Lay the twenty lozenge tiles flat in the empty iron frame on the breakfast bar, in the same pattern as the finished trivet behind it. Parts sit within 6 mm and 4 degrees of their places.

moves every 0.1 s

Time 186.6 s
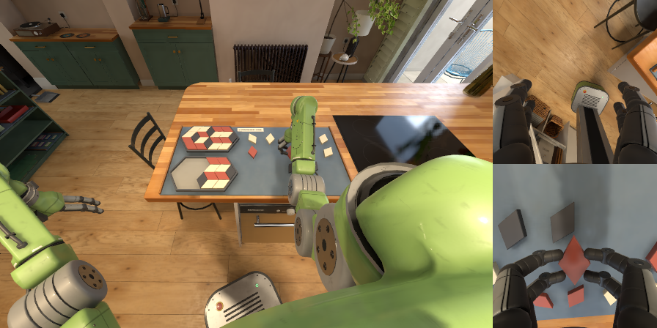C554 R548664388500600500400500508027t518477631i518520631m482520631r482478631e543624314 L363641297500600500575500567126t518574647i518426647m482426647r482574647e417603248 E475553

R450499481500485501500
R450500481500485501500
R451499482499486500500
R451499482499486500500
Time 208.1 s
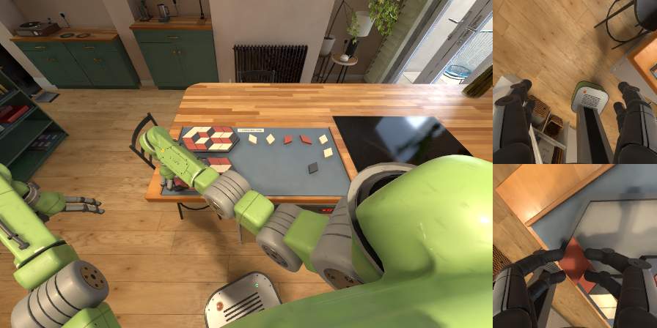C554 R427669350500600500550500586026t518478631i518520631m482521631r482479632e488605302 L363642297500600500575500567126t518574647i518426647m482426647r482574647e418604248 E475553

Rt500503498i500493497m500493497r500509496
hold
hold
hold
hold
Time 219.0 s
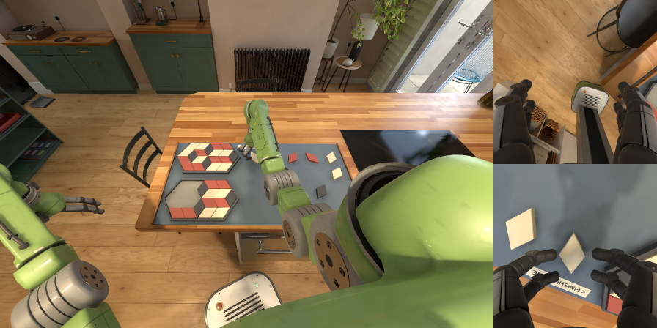C554 R508670390500600499412500453046t518469631i518531630m482531631r482469631e526622316 L363642297500600500575500567126t518574647i518426647m482426647r482574647e417604248 E475553

R505507500501506500500
R502503499
hold
hold
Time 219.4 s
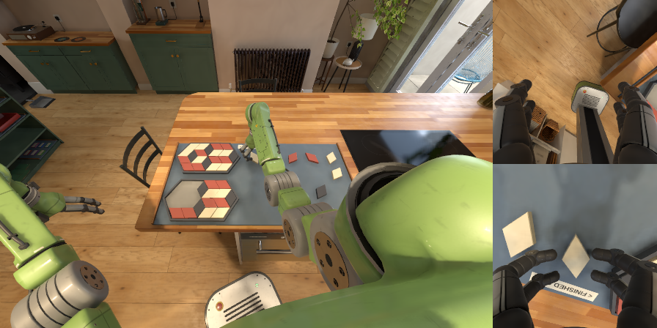C554 R509672390500600500409500458046t518469631i518531630m482531631r482469631e526623316 L363642297500600500575500567126t518574647i518426647m482426647r482574647e417604248 E475553

hold
R500508500t500501500i500497500m500499499r500503500
R500515500500501500500t500504500i500495500m500496499r500505500
R500512500m500495500r500505500
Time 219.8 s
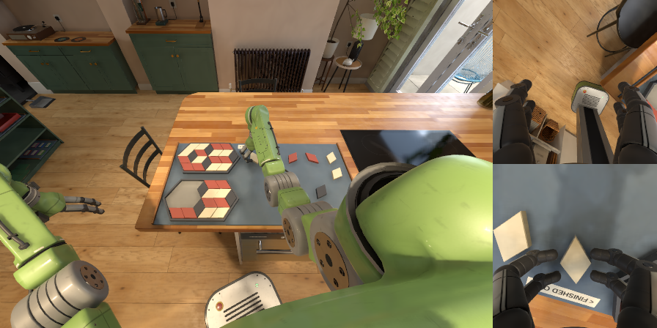C554 R509676391500600500409500459041t518471631i518528630m482529630r482472631e526624316 L363642297500600500575500567126t518574647i518426647m482426647r482574647e417604248 E475553

Rt500505500i500495500m500495500r500505500
Rt500505500i500495500m500495500r500505500
Ri500495500m500495500r500505500
Ri500495500m500495500r500505500
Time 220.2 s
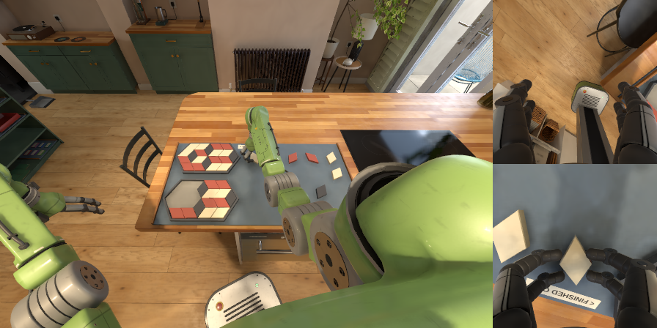C554 R509677391500600500409500459030t518476631i518522630m482523631r482478631e526624316 L363642297500600500575500567126t518574647i518426647m482426647r482574647e417604248 E475553

Rt500502500i500495500m500495500r500505500
Rt500503500i500495500m500495500r500505500
Rt500504500i500501500m500500499r500501500
Rt500504499i500501499m500500499
Rt500500499i500497499m500497499r500503498
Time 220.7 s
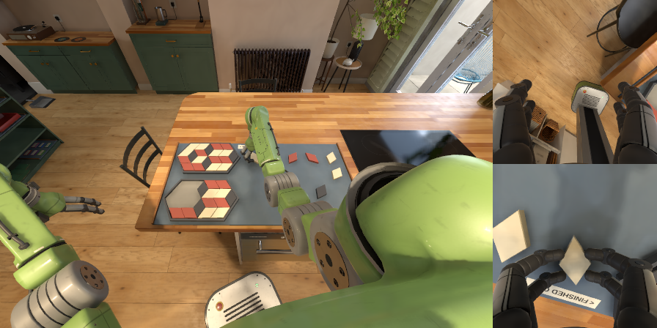C554 R509677391500600500409500459026t518479631i518521631m482522631r482479631e526624316 L363642297500600500575500567126t518574647i518426647m482426647r482574647e417604248 E475553

R500497499t500501498i500493497m500493497r500506497
R500494499t500502498i500491497m500491497r500508497
R501489499m500492497
R500485498500499500500i500493497r500509496
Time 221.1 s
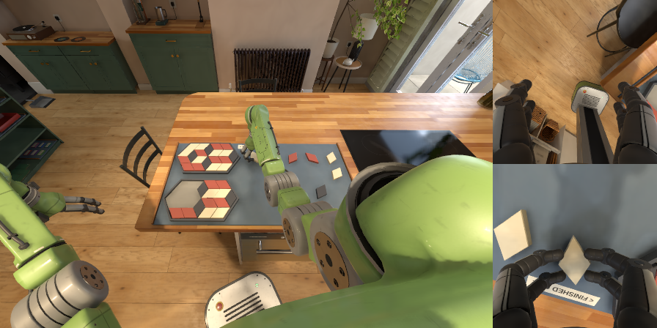C554 R509674391500600500409500459026t518478631i518520631m482521631r482478632e526623316 L363642297500600500575500567126t518574647i518426647m482426647r482574647e417604248 E475553

R495481493500495500500t500504498
R488480488500490500500i500492497r500510495
R482484482500486500500t500505498i500491497m500491496r500511495
R477488477500483500500m500490496
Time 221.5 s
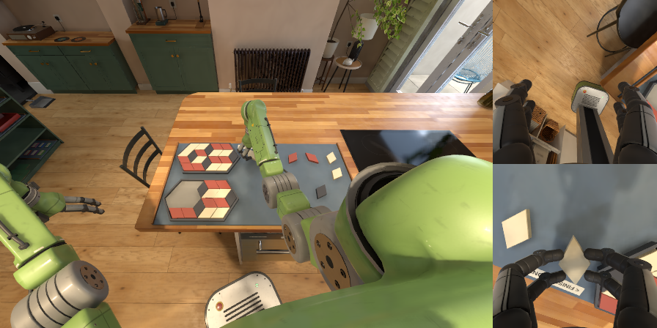C554 R504667386500600500415500447026t518478631i518520631m482521631r482478631e524623313 L363642297500600500575500567126t518574647i518426647m482426647r482574647e417604248 E475553

R475492474499482500500i500491496
R475495474499482500500
R475498475499482500500
R475499476500482500500
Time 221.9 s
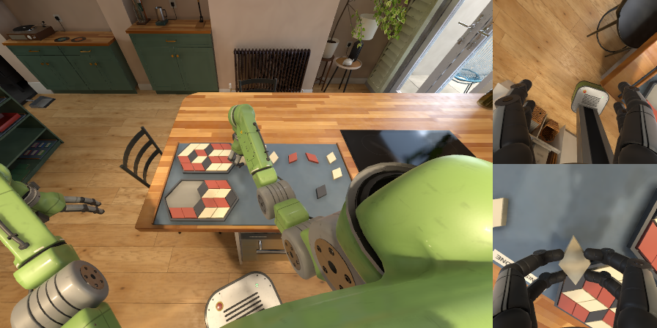C554 R493665376500600500433500426026t518478631i518520631m482521631r482478631e521624307 L363642297500600500575500567126t518574647i518426647m482426647r482574647e417604248 E475553

R475499476500482500500
R475499475500482500500
R475499475499482500500
R475499475499482500500
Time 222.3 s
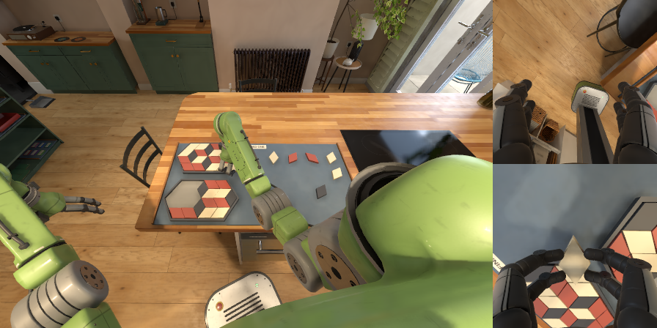C554 R482665365501600500456500410026t518478631i518520631m482521631r482478631e517625300 L363642297500600500575500567126t518574647i518426647m482426647r482574647e417604248 E475553

R475500475500483501500
R475500475500483501500
R476499475499482500500
R476499476499482500500
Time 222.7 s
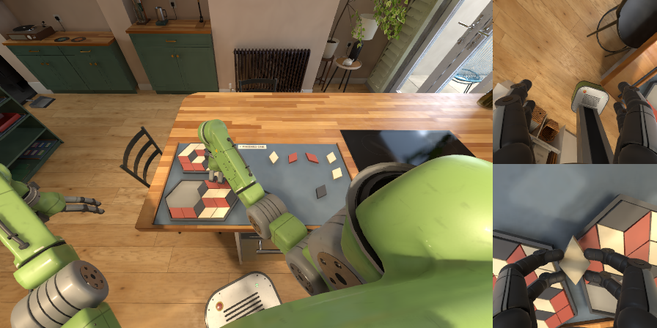C554 R471665355501600500481500402026t518478631i518520631m482521631r482478631e514625295 L363642297500600500575500567126t518574647i518426647m482426647r482574647e417604248 E475553

R475499476500482501500
R475499475500482501500
R476499475500482500500
R476500476500482500500
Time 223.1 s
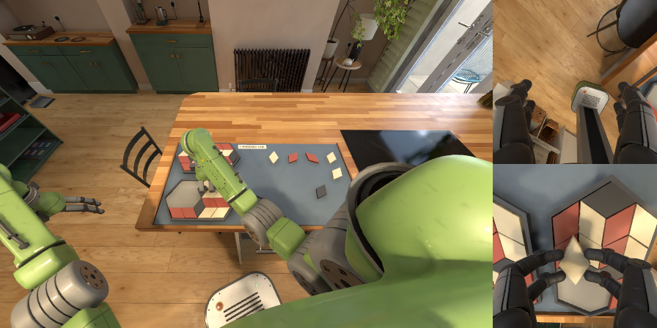C554 R459665344500600500509500400026t518478631i518520631m482521631r482478631e510625291 L363642297500600500575500567126t518574647i518426647m482426647r482574647e417604248 E475553

R476501476500482500500
R476501475499483501500
R476503475499483501500
R477505477500483500500
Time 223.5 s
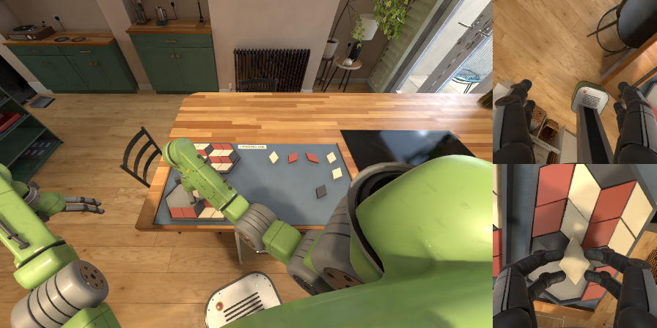C554 R448666334500600500535500406026t518478631i518520631m482521631r482478631e506625287 L363642297500600500575500567126t518574647i518426647m482426647r482574647e417604248 E475553

R482505482500486500500
R489505488500490501500
R496504494500494501500
R499501498500497501500r500512494
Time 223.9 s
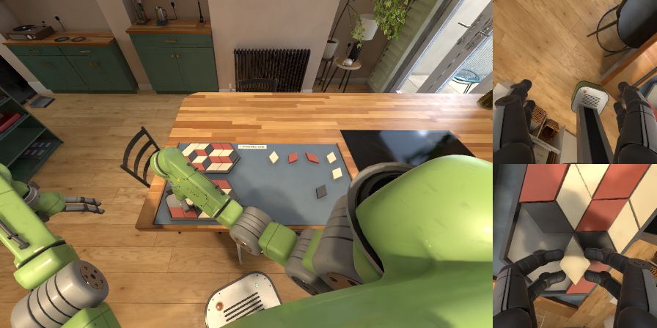C554 R442669328500600500550500413026t518478631i518520631m482521631r482478631e504625286 L363642297500600500575500567126t518574647i518426647m482426647r482574647e418604248 E475553

R501499499
hold
hold
hold
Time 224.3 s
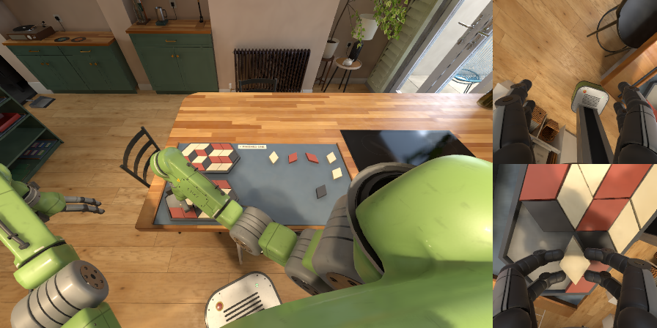C554 R442668328500600500550500414026t518478631i518520631m482521631r482478631e504625285 L363642297500600500575500567126t518574647i518426647m482426647r482574647e417604248 E475553

R501503499500502500500
R500506500501504501500
R501506500501503501500
R502505499
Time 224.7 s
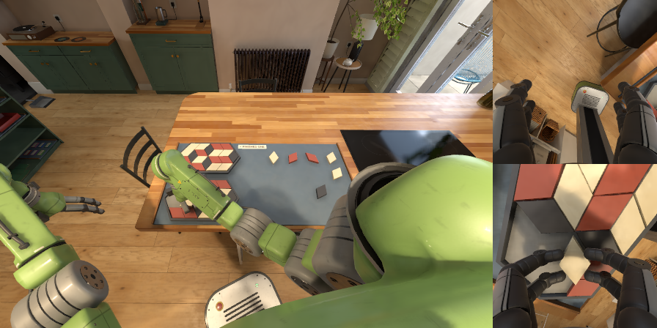C554 R442671328499600501547501412026t518478631i518520631m482521631r482478631e504627285 L363642297500600500575500567126t518574647i518426647m482426647r482574647e417604248 E475553

R503505498
R503503498
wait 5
Rt500502499i500495498m500495498r500506497
R502498499t500499500i500499500m500499500r500501500
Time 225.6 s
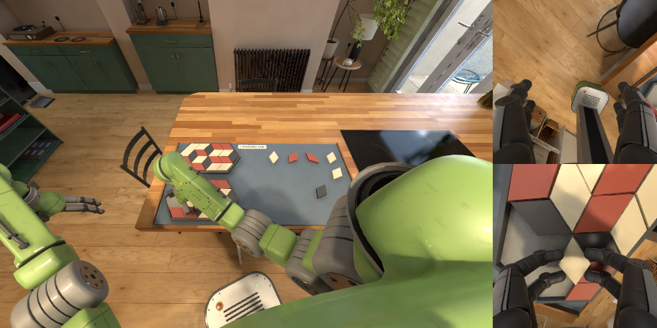C554 R442672328499600501547501412026t518478631i518520631m482521631r482478631e505628285 L363642297500600500575500567126t518574647i518426647m482426647r482574647e417604248 E475553

Ri500501500m500501500r500499500
R501497499t500498500i500502500m500502500r500498500
R501491500t500497500i500503500m500503500r500497500
R503486501t500493501i500508500m500508500r500493500
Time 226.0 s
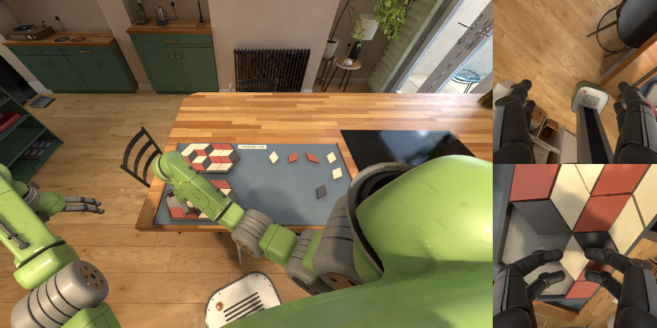C554 R442671328499600501547501412029t518476631i518522631m482522631r482477632e504627285 L363642297500600500575500567126t518574647i518426647m482426647r482574647e417604248 E475553

R513486505500499500500t500492500i500510499m500509499r500492499
R524489511500497500500
R536492519500495500500
R545495524500494500500
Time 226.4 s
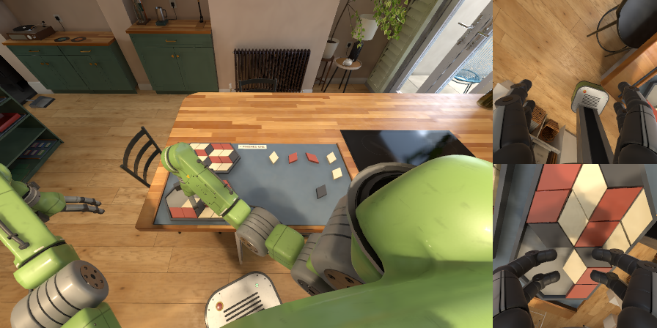C554 R452666333499600501551501414046t518469631i518531630m482531630r482469631e510625285 L363642297500600500575500567126t518574647i518426647m482426647r482574647e418604248 E475553

R549496526500495499500
R549497526500495499500t500501500
R549499525500494499500
R549500525500494499500
